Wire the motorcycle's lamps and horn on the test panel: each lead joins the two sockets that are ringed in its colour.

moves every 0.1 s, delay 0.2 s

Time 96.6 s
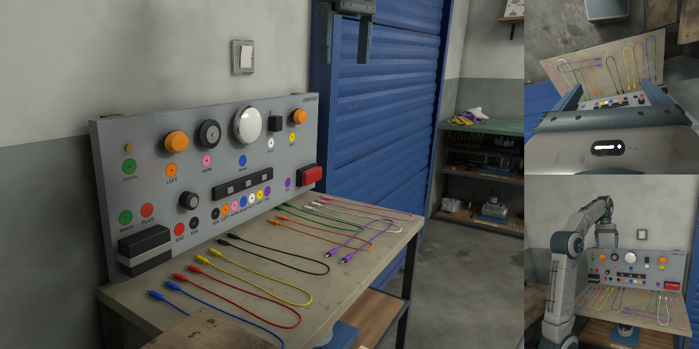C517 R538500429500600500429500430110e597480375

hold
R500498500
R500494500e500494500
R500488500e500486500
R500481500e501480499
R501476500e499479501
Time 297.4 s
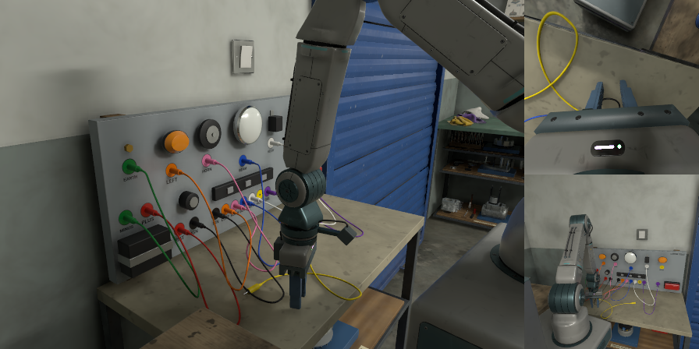C517 R518610408500600500470500405030e537467396

R500488501500501501493
R498476502500503502500
R495468509501511506500
R494469517500519510500
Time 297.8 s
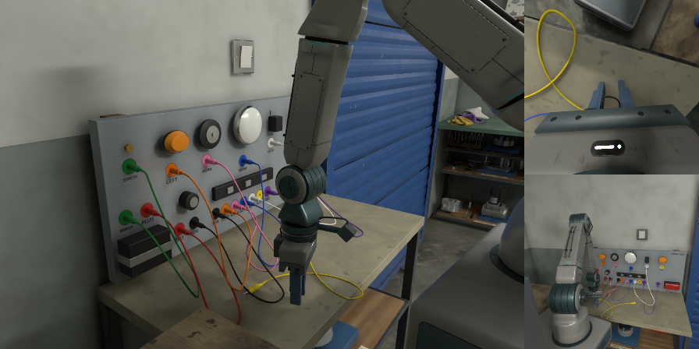C517 R517606408498600500468499405023e541463394

R498477526499523513500
R504487530498523515500
R507493532499523515500
R510495533500524515500
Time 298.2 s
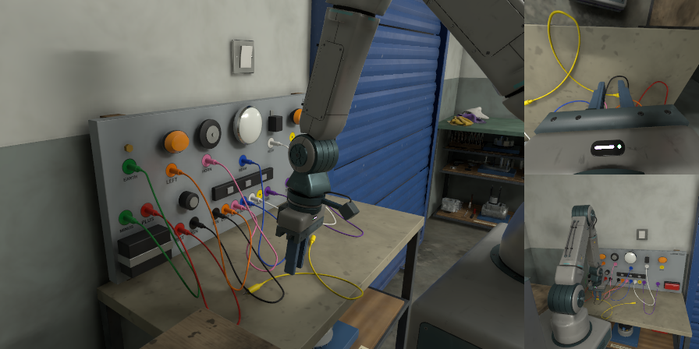C517 R516596417481598502443491419023e555456404

R511495534501524515500
R513495538504526514500
R514494542508529513500
R515495543512531509500
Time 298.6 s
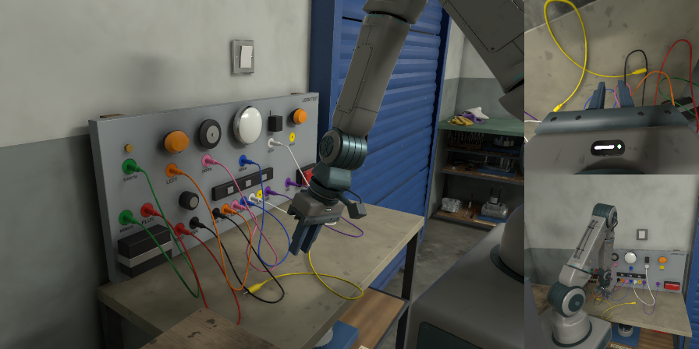C517 R521594432464592514421478443023e574458423

R516495544514532503500
R516496545515532497500
R515495544516531492500
R514497542516530488500
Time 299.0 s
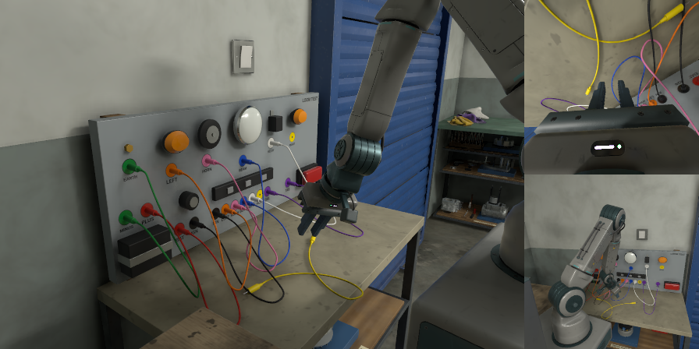C517 R527592451471584545405479479023e573459424

R511500538515529486500e454518487
R505506528512525487500
R500510518509520490500
R498508509505512494500
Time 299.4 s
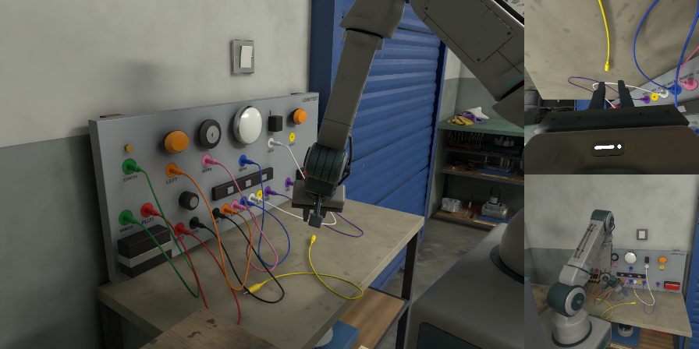C517 R531592466508575566401496516023e556466419

hold
hold
R500500500
R499501500500500500497
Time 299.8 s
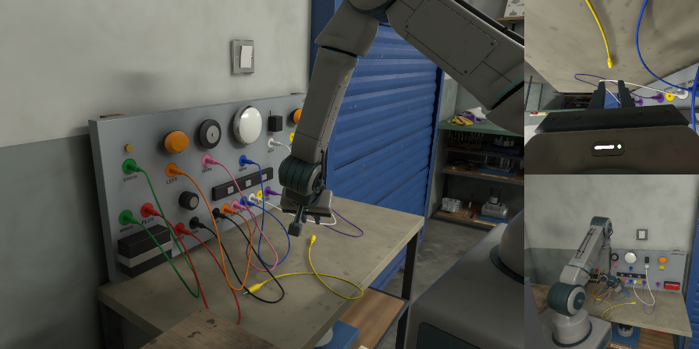C517 R531594468519571568404500527023e550471420

R501506504
R504513509
R506521514500499500500
R506525516
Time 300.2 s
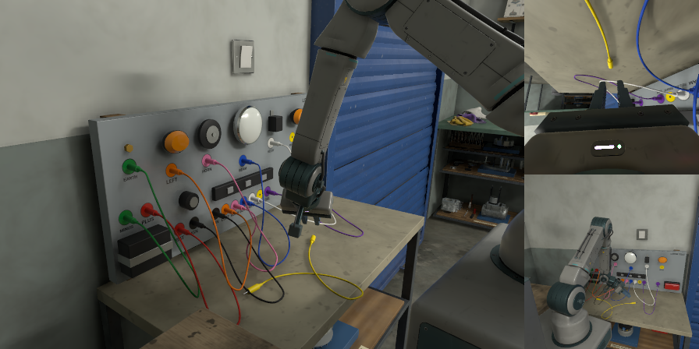C517 R531597470519571568404500527020e549473421

R505524513
R503521508
R502517503
R500513501
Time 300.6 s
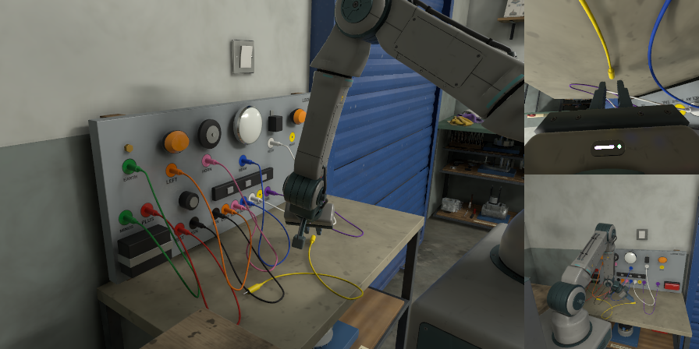C517 R533606475518571568404500526020e547481427

R500508500
R500503500
hold
R500500500500500501480
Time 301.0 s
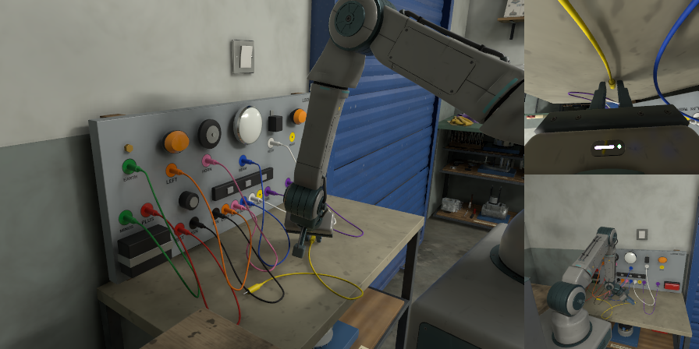C517 R533610476518571568403500526020e546484428

hold
R500500500500500500500
hold
hold
hold
